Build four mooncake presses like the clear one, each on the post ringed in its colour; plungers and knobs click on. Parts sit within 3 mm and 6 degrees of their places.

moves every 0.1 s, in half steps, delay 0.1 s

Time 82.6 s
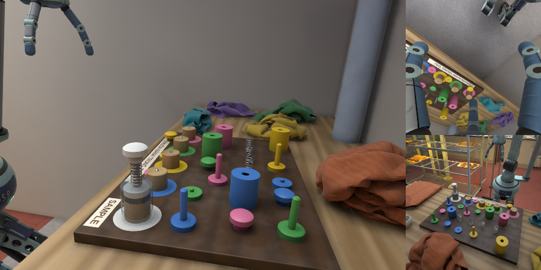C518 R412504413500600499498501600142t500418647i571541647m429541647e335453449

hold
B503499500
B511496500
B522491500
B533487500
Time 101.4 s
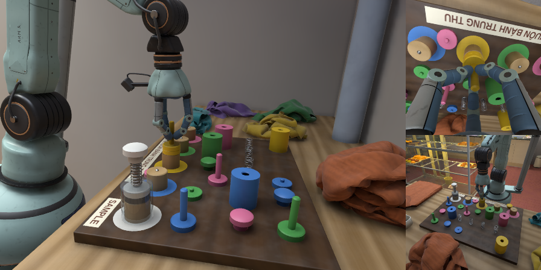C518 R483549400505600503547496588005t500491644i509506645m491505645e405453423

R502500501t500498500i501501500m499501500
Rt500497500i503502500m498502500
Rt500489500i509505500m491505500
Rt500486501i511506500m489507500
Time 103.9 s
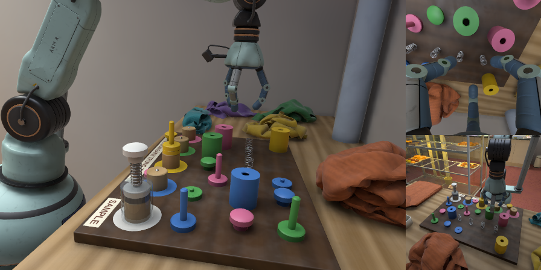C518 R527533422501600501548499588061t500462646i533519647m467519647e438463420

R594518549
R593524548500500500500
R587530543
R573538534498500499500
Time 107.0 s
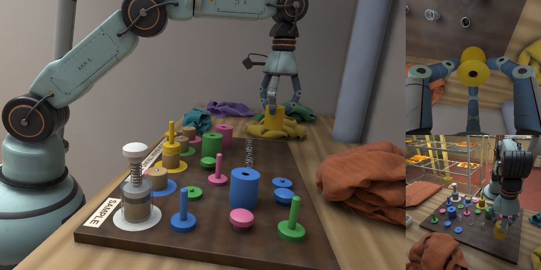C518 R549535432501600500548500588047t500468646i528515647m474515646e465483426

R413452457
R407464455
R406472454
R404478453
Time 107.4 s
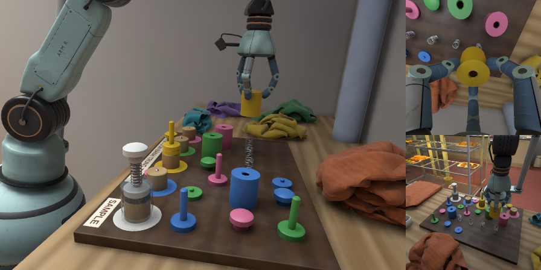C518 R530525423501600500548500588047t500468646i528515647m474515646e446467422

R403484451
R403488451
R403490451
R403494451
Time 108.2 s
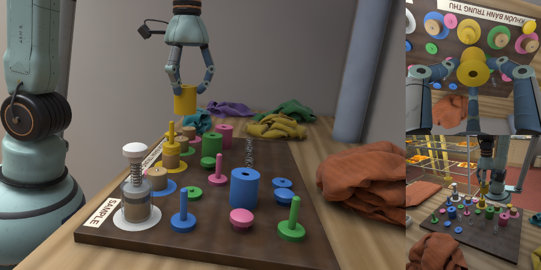C518 R489522403501600500548499588047t500468646i528515647m474515646e406453422

R473518486
hold
R500502497
hold
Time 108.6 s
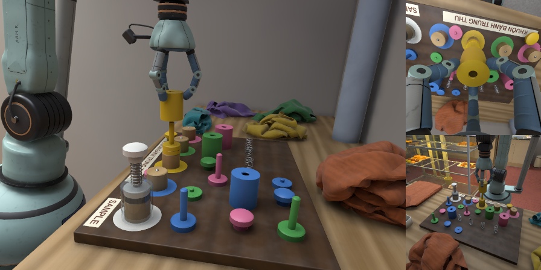C518 R483525401500600500548500588047t500468646i527515647m474515646e400453424

R500500500
R500502500
R500512500
R499524502
R499540502
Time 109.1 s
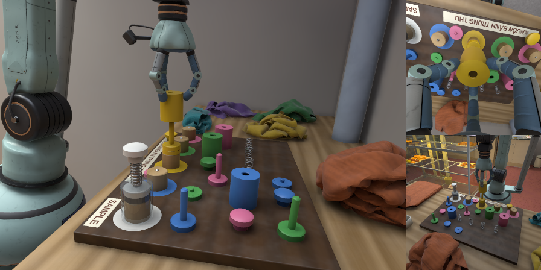C518 R483526400500600500548500588047t500468646i527515647m474515646e401453424

R500550500
R500550500
R500542500
R500532500
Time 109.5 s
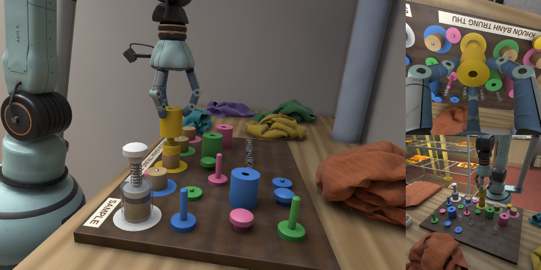C518 R483535401500600500548500588047t500468646i527515647m474515646e402453423

R500522500t500511496m512491495
R500518500
R500516500
R500522500
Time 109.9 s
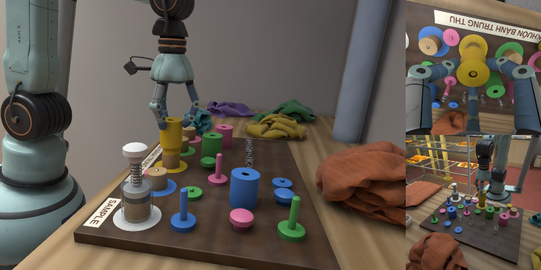C518 R483541401500600500548500588046t500468646i527515647m473514646e404453423

R500530500
R500538500
R500542500
R500538500
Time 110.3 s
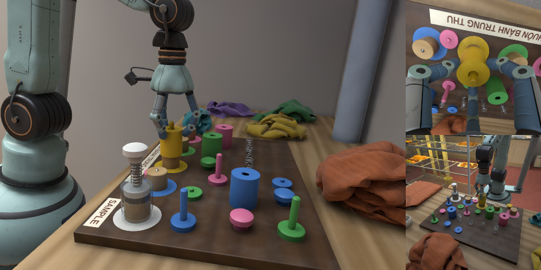C518 R483548401500600500548500588046t500468646i527516647m473514646e406453422

R500528500
R500518500
R500512500t500510497i487492494m513493495
hold
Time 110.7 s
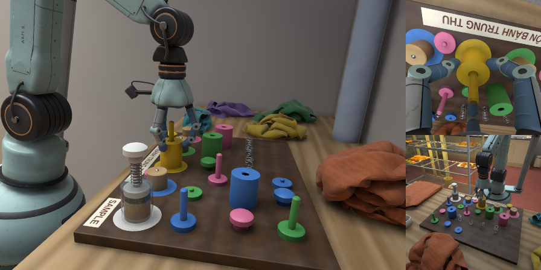C518 R483554401500600500548500588046t500468646i527516647m473514646e409453422

hold
Rt500508498i490494497m510494497
Rt500503499i496498499m503498499
Rt500499500i501501500m499500500
Rt500497500i502502500m497501500
Rt500495500i504502500m496502500
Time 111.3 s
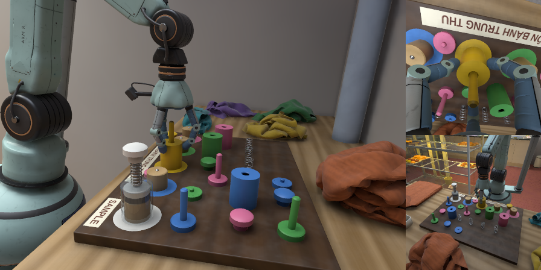C518 R483555401500600500548500588049t500467646i528516646m472516647e409453422

Rt500492500i507504500m493505500
Rt500495500i505503500m494504500
Rm497503500
Rm499501500
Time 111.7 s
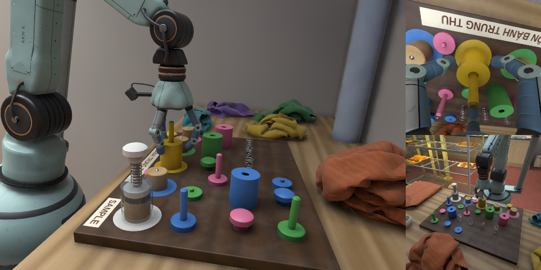C518 R483555401500600500548500588064t500460646i534520646m466520647e409453422

R500496500
R498492499
R498478499
R501460498
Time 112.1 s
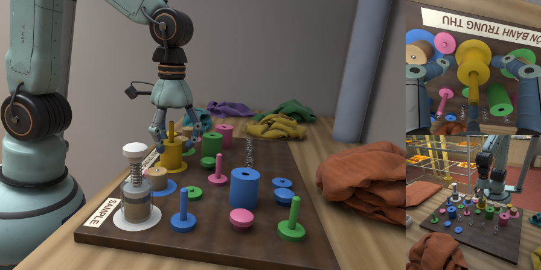C518 R483553400500600500548500588064t500460646i534520646m465520647e408453422

R506434499
R517420498t500505500i495497500m505497500
R541426495t500511500i490494500m511494500
R567446491t500511500i490494500
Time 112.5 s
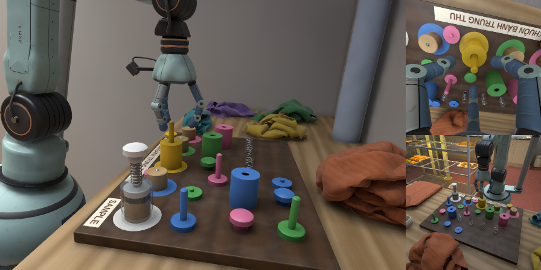C518 R486539400500600500548500588059t500463646i532519646m468519647e405453423

R591472487t500511500i490494500m511494500
R602496486t500501500i498499500m503498499
R606510484t500505499i493496498m507495497
R605520483t500501500i499499500m502499500
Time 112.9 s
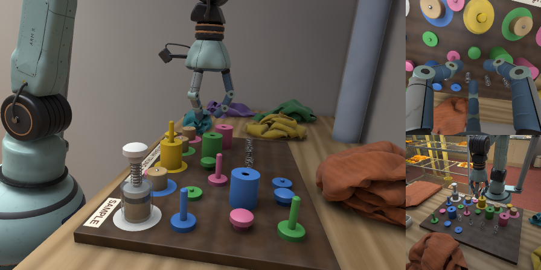C518 R505534397499600500548501588037t500473646i523513646m478513646e420456419

R600536486t500505499i494496498m506497498
R588552487t500502501i499499501m500500501
R564564491t500502499i497498499m502499499
R539568493t500501501i501501502m498501502
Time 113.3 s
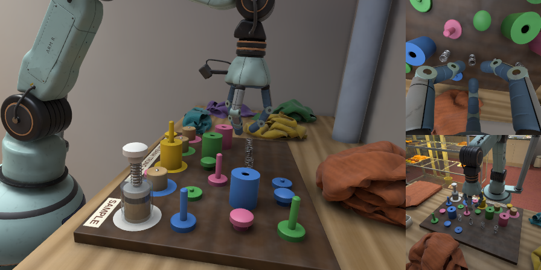C518 R525542394499600500548501588028t500477646i519511646m482511645e441464414

R517556498t500503499i497498499m503498499
R506538499t500498501i501501501m498501501
R500518500t500499501m499500501
Rt500499501m498501501
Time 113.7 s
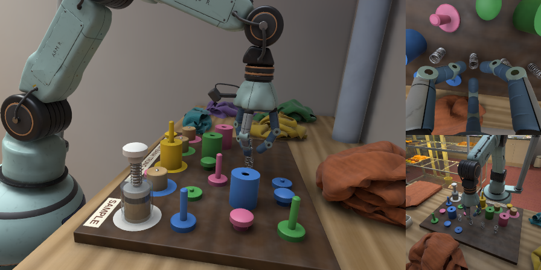C518 R529552393500600500548500588027t500478646i518510646m482511646e447468412

R500502500
hold
hold
hold
R498508499
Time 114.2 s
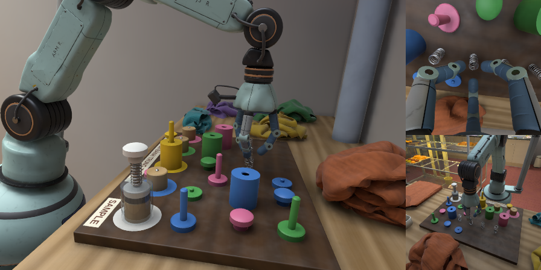C518 R529553393500600500548500588029t500477647i519511647m481511647e447468412

R498516499
R500524500
R500526503t500505500i496498500m504498500
R500522500
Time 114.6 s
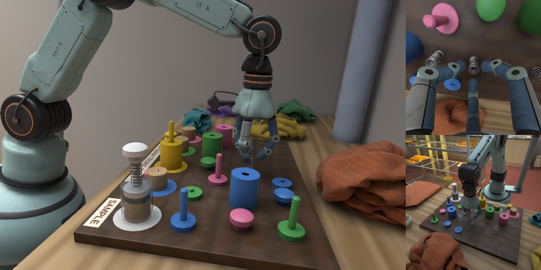C518 R529557393500600500548500588029t500478647i519511647m481511647e448469412

R498516499t500505500i496497500m504498500
R500508500t500505500i496497500m504497500
Rt500505500i496497500m504497500
Rt500505500i495498500m505497500
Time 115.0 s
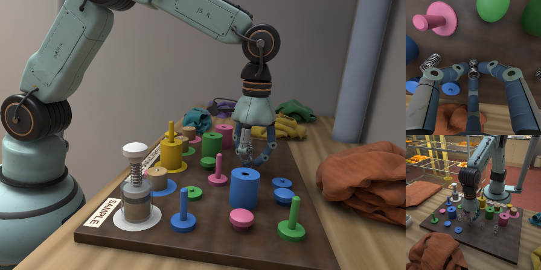C518 R529560393500600500548500588017t500484647i515508647m485508647e449469412

Rt500502498i497499498m503499498
Rt500505497i493496496m507496496
Rt500508495i489493493m511494493
R500498500t500509496m511494494
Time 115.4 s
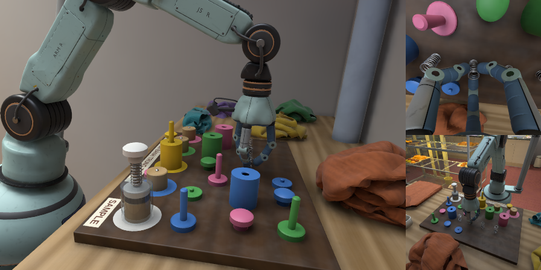C518 R529559393500600500548500588015t500485646i513508647m486508647e449469412

R500482500
R498462499
R493438499
R485420503
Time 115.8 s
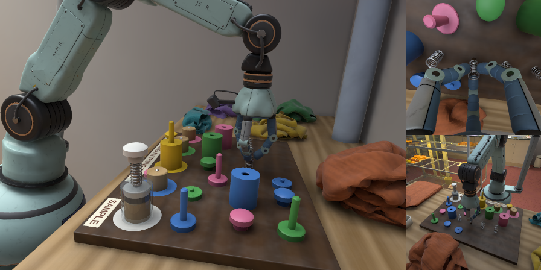C518 R528554393500600500548500588014t500486646i513507646m487508646e448469412

R471410504
R454412506
R436424509502500501500
R420438512
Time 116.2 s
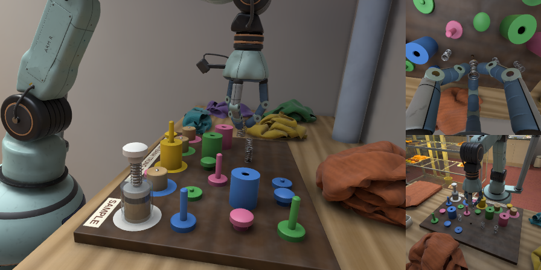C518 R521535394501600500548500588014t500486646i513507646m487508646e439463414

R410454515
R405468515
R402480515
R403490514
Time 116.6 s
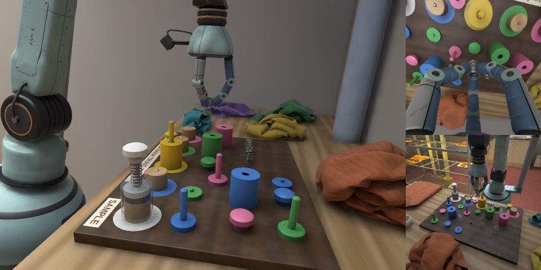C518 R501526398501600500548500588014t500486646i513507646m487508646e420456419

R416502511
R433512509
R461520507
R485524503
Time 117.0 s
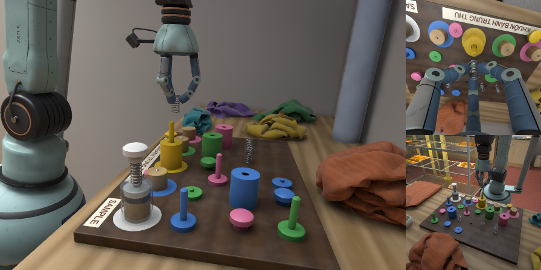C518 R484527400501600500548500588014t500486646i513507646m487508646e403453423

R497516500
R501506498
hold
hold
R499506502
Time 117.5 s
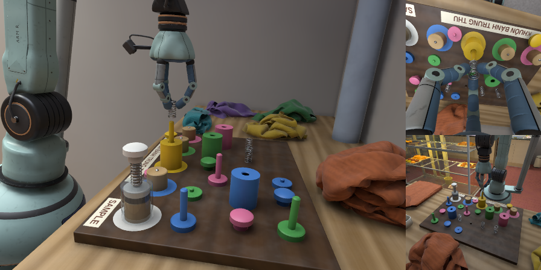C518 R483530400500600500548500588014t500486646i513507646m487508646e402453424

R497512500
R497516500
R499518502
R500526500
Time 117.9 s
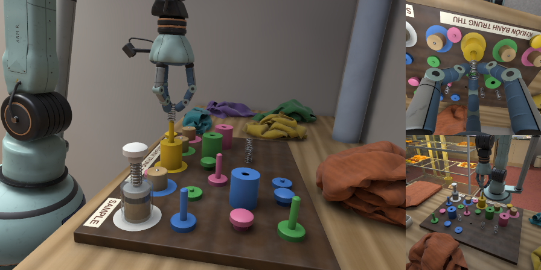C518 R483532400500600500548500588014t500486646i513507646m487508646e402453424

R500532500
R500536500
R500536500
R500532500
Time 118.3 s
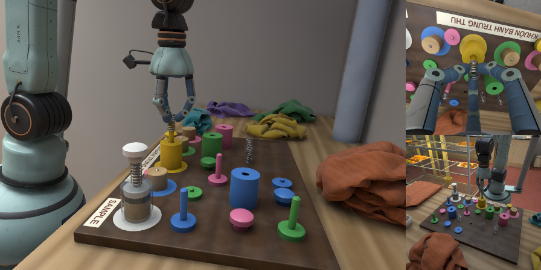C518 R483539400500600500548500588014t500486646i513507646m487508646e403453423

R500524500
R500516500
R500510500
hold
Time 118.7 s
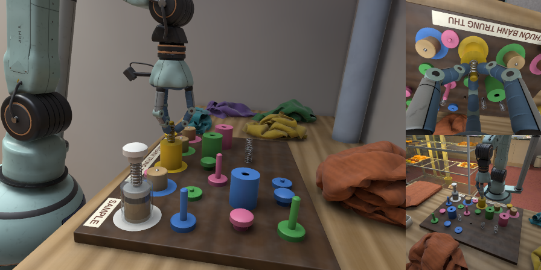C518 R483544400500600500548500588014t500486646i513507646m487508646e405453423

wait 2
Rt500504498i495497497m505497497
Rt500501500i499500500m501500500
Rt500498500i502501500m498501500
Rt500496500i504502500m497502500
Rt500491500i507504500m493504500
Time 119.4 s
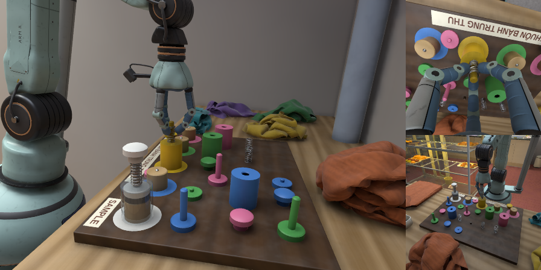C518 R483545400500600500548500588018t500484647i515509647m485509647e405453423

hold
Ri504502500m496502500
hold
R502498501
R502496501
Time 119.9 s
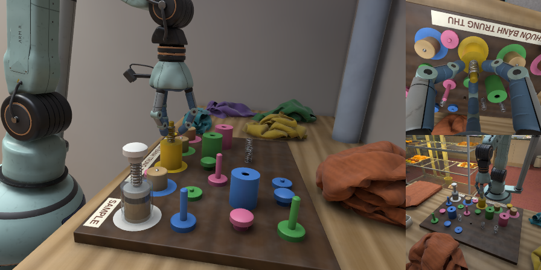C518 R483545400500600500548500588032t500476647i521512646m479512646e405453423

R501486498
R500470497
R495460491500502500500t500491500i508505500m492505500
R487456479500504500500
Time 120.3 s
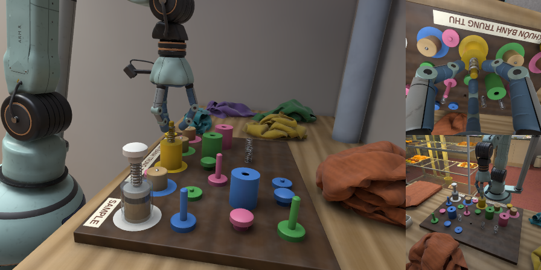C518 R483541400500600500548500588032t500476647i521512646m479512646e404453423

R479468462500506500500
R471494450500510500500
R472528449500510500500
R478566461499506502500
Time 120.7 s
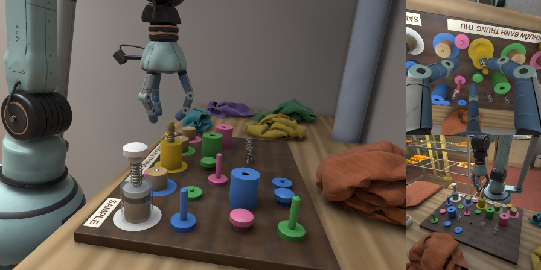C518 R479535393500600501552499585050t500467647i528516646m472516646e401453426

R485586475499504502500
R492586488
R497568495
R498548499
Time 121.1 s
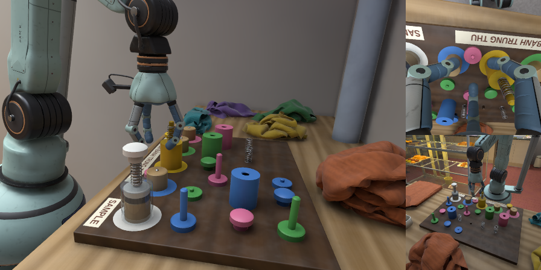C518 R475551387500600501555500583051t500467647i529517646m471517646e406453424

R500528500
hold
R500502500
hold
